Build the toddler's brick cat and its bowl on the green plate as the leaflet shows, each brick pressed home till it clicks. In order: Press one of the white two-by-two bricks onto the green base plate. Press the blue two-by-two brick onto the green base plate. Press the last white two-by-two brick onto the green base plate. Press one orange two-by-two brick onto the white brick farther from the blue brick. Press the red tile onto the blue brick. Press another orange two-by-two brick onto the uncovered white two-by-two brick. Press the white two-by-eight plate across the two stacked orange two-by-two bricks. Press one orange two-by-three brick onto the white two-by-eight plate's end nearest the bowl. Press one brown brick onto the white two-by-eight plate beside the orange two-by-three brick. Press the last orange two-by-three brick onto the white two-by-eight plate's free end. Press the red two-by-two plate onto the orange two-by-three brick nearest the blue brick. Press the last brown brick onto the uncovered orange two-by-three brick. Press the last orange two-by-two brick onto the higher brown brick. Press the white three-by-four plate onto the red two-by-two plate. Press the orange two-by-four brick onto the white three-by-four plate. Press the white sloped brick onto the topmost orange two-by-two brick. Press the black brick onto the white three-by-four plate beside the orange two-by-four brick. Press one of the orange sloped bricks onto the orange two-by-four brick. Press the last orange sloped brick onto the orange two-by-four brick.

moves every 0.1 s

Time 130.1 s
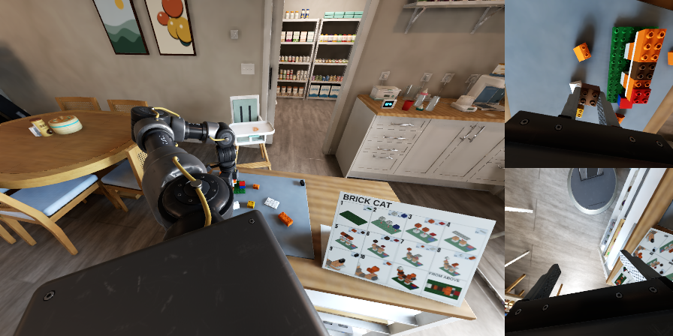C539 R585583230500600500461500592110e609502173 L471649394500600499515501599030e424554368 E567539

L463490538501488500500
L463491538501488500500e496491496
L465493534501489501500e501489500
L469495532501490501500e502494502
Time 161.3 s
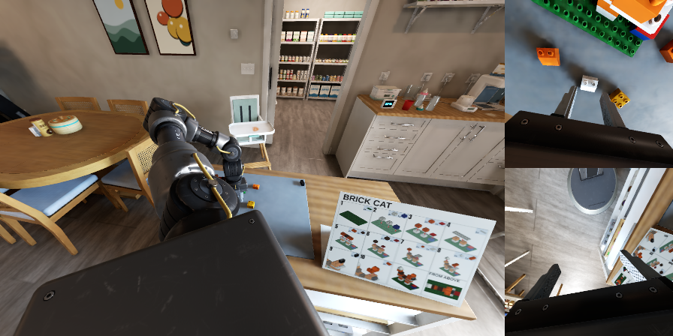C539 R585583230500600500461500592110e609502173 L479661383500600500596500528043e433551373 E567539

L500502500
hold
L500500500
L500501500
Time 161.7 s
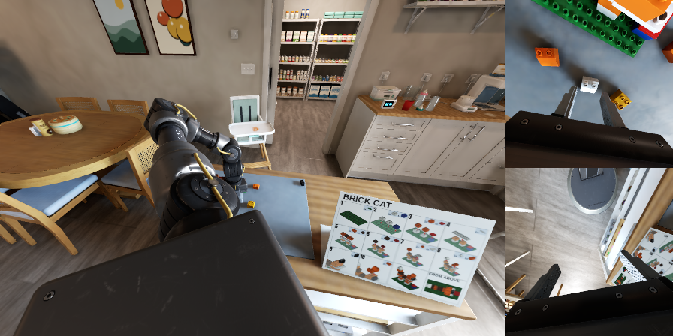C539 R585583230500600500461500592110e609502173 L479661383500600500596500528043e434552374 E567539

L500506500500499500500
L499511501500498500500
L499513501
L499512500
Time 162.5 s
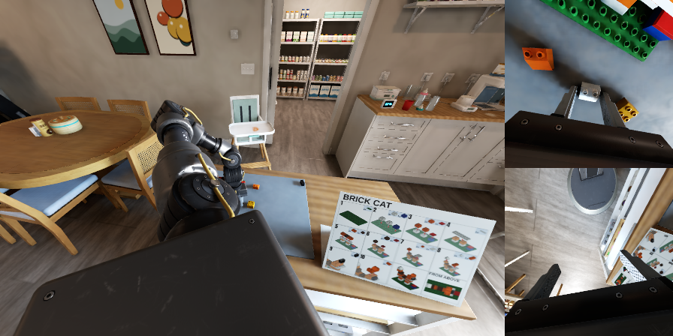C539 R585583230500600500461500592110e609502173 L479669384500600500596500529043e437554376 E567539

hold
L500500499500500500460
L500500499500500500460
L500500500500500500460
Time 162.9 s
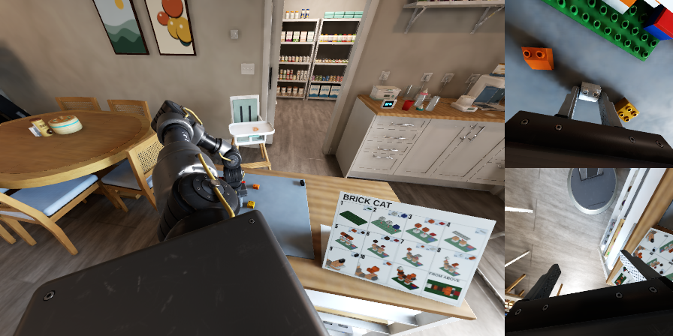C539 R585583230500600500461500592110e609502173 L479669383500600500596500529031e438554376 E567539

L500500500500500500463
hold
hold
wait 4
L500491500
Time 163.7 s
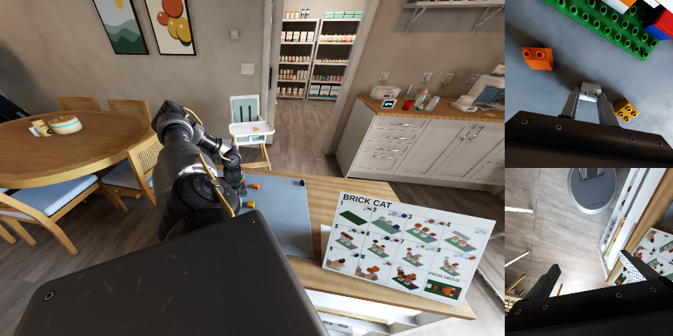C539 R585583230500600500461500592110e609502173 L479669383500600500596500529031e438554376 E567539

L499482501500499500500
L494473506500496500500
L489468510500492500500e479490488
L487470512499487500500
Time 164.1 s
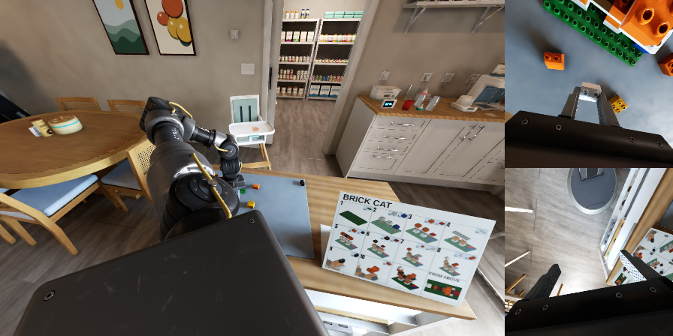C539 R585583230500600500461500592110e609502173 L476657387500600500593500537031e431550372 E567539

L486477514499483500500
L484482516500481501500
L485484515500481501500
L485485515500481500500
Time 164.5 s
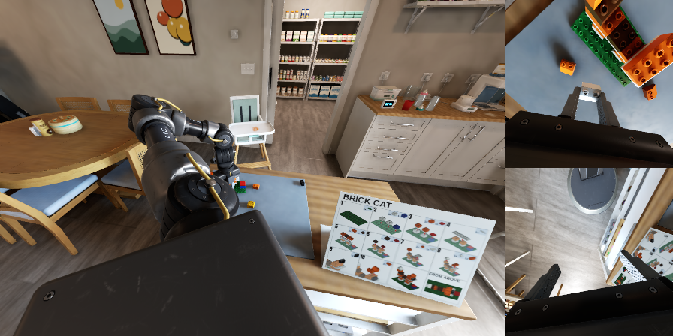C539 R585583230500600500461500592110e609502173 L470649393500600499579500561031e426547368 E567539

L485486515500481500500
L485486515500481500500
L486487515500481500500
L486487515501481500500e492500494
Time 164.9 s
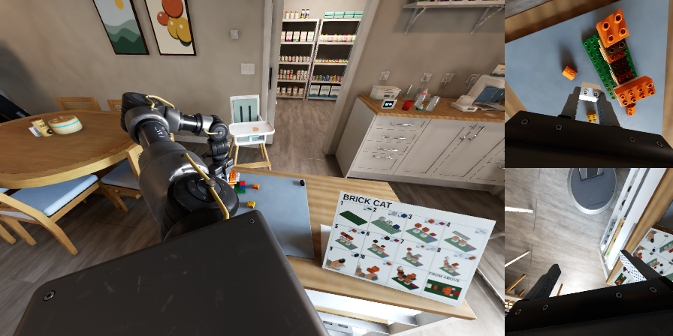C539 R585583230500600500461500592110e609502173 L464644399500600499559500580031e423545366 E567539

L485488514500481500500
L485488514500481500500
L485488515500481500500
L485489515500481501500
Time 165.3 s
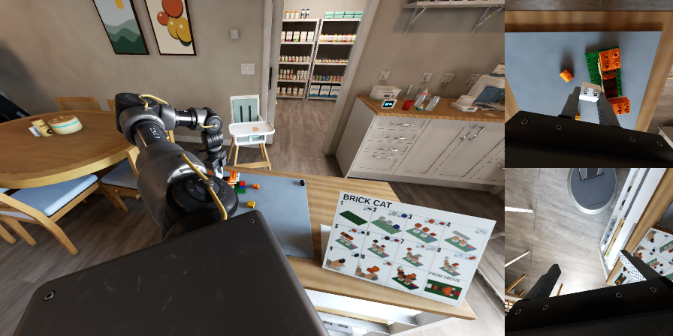C539 R585583230500600500461500592110e609502173 L458638405501600500535500594031e420545364 E567539

L485490514500481501500
L486491515500481500500e503492501
L485492515500482500500e503492501
L486493514501483500500
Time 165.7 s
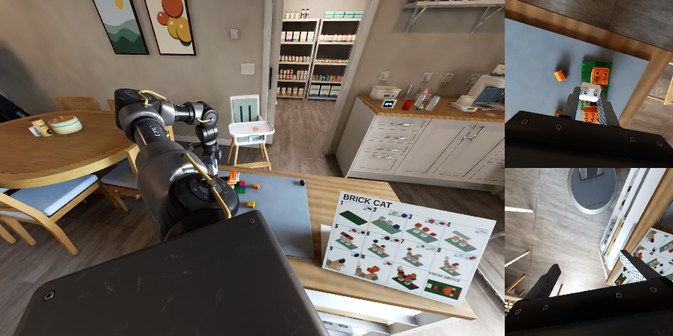C539 R585582230500600500461500592110e609502173 L451635411500600499508501600031e421542364 E567539

L487496513501484500500
L489503511500489500500e506496504
L491510509500494500500
L495511505
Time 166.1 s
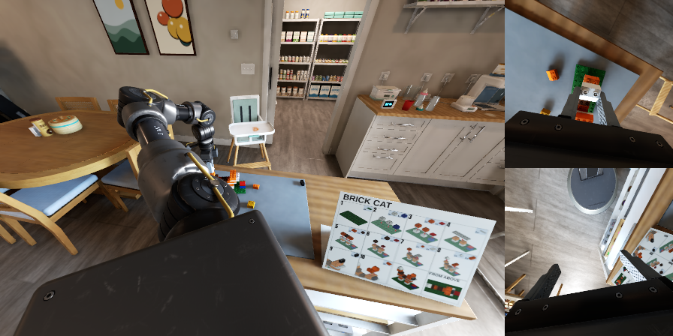C539 R585583230500600500461500592110e609502173 L447637416501600500494500600031e423541365 E567539

L499508501
L500504500
L500502499
hold
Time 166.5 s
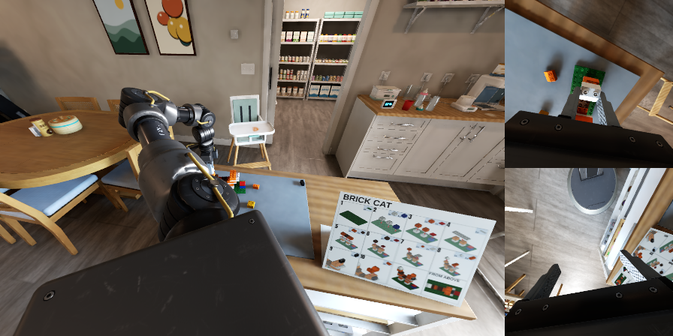C539 R585583230500600500461500592110e609502173 L447639416501600500494500600031e423542366 E567539

L500501500
hold
hold
L500502500
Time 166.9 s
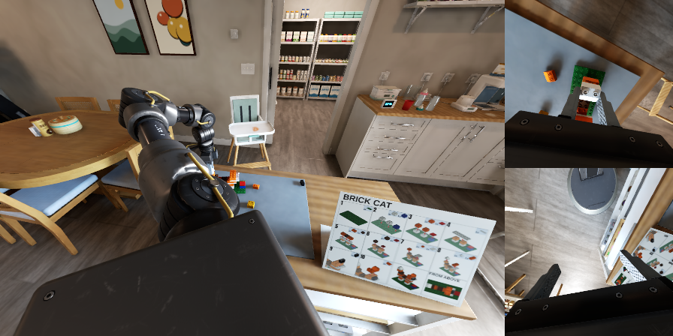C539 R585583230500600500461500592110e609502173 L447639416501600500494500600031e423542366 E567539

L500503500500501500500
L500504500
L500504500
L500504500
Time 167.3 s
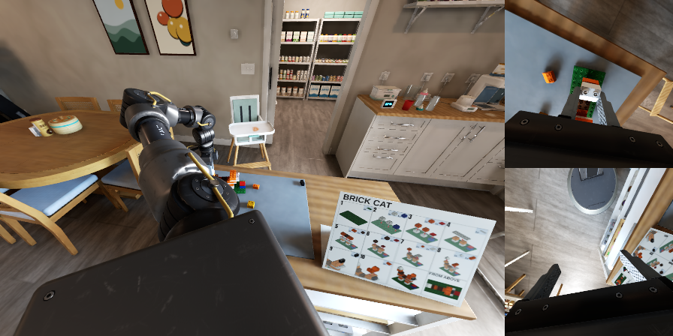C539 R585583230500600500461500592110e609502173 L447641416501600500495500600031e423543366 E567539

L500504500
L500505500
L500508500
L500510500
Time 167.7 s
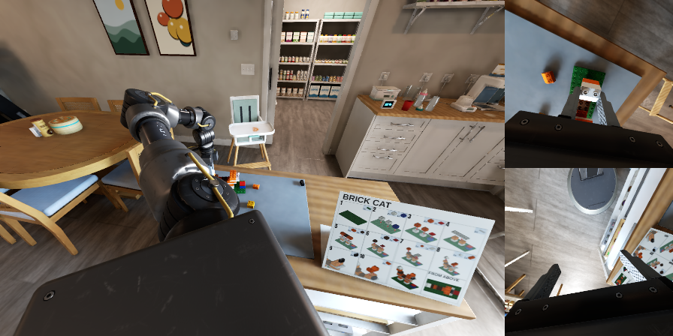C539 R585583230500600500461500592110e609502174 L446642417500600501495499600031e424543367 E567539

L500511500
hold
L500510500
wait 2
L500505500
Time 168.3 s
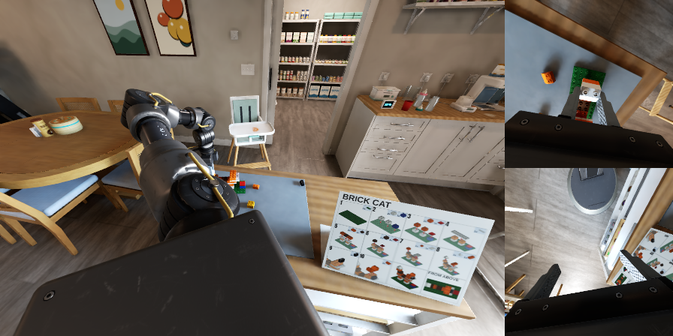C539 R585583230500600500461500592110e609502174 L446642417501600501495499600031e424543368 E567539

L500501500499500500513
L500500500
L500499500
hold
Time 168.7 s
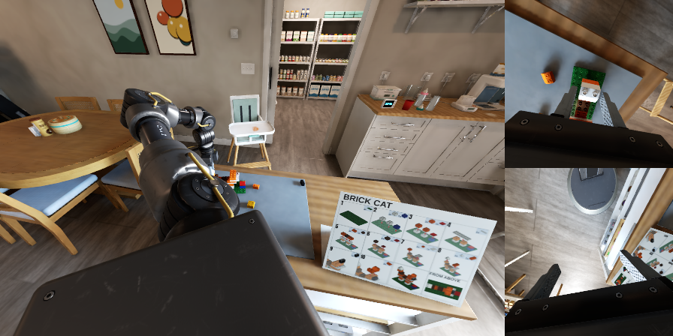C539 R585582230500600500461500592110e609502173 L447642416501600500495500600044e424543366 E567539

hold
hold
hold
hold
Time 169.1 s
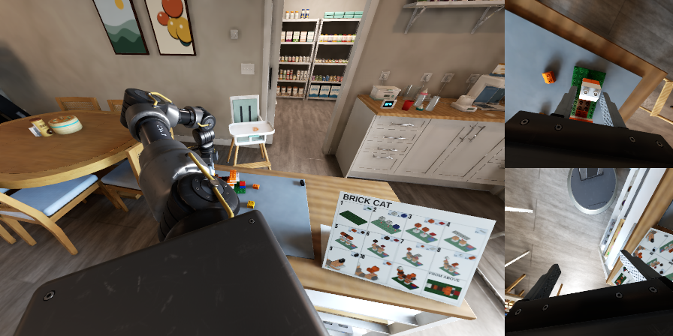C539 R585582230500600500461500592110e609502173 L447641416501600500495500600044e424543367 E567539

L500495500
L500489500
L500483499
L501480499
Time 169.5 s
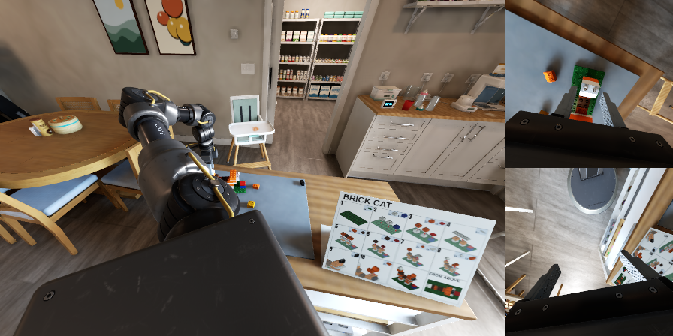C539 R585582230500600500461500592110e609502173 L447637416501600500495500600044e423541366 E567539

L500482500
L499486500
L500493500
hold
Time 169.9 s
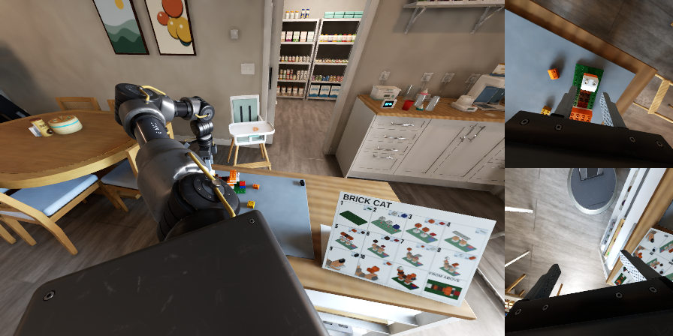C539 R585583230500600500461500592110e609502173 L447632416501600500495500600044e422539365 E567539

L500500500
hold
B500500499
B500500490
B500500474
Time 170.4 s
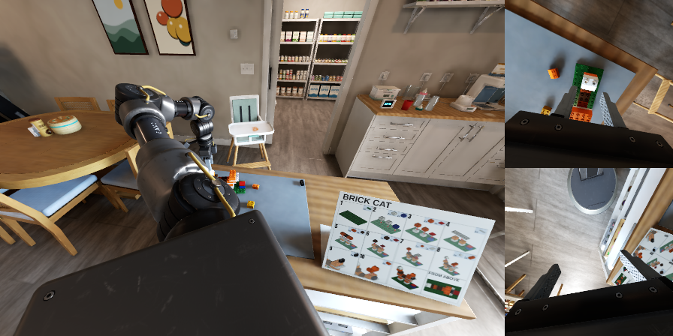C539 R585582230500600500461500592110e609502173 L447632416501600500495500600044e422539365 E567539

L502500500 B500500455
R502501498 L504499499 B500500442
B500500436
R501500498 L502499499 B500500436
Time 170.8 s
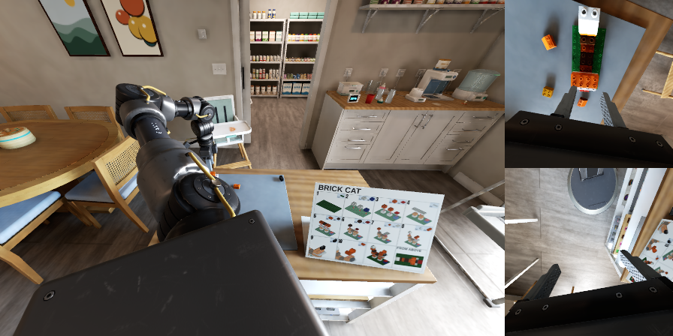C539 R585583230500600500461500592110e609502173 L447632416501600500495500600044e422539365 E567539

B500500443
B500500456
L497500500 B500500473
hold
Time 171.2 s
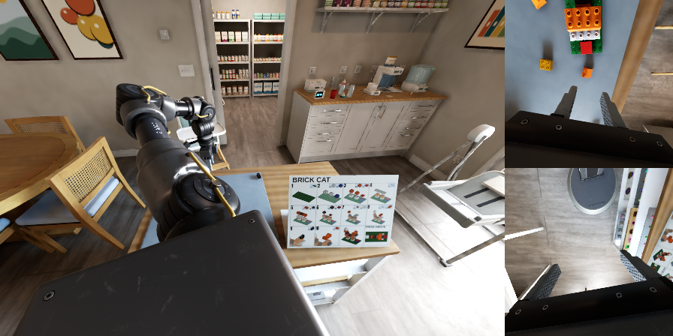C539 R585583230500600500461500592110e609502173 L447631416500600500495500600044e422539365 E567539

R499500502 L497500500
hold
hold
hold
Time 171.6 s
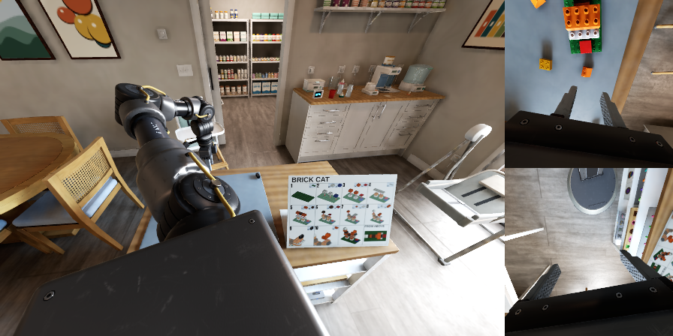C539 R585582230500600500461500592110e609502173 L447632416501600500495500600044e422539365 E567539

hold
L508502502
L517505506500499500500
L528510511500496500500
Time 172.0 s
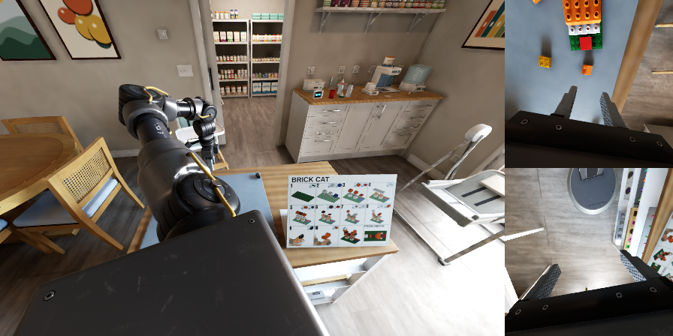C539 R585583230500600500461500592110e609502174 L450632417501600500494500600044e424540367 E567539

L536515514500494500500
L544519516500493500500
L548520517500492500500
L549521518500492500500
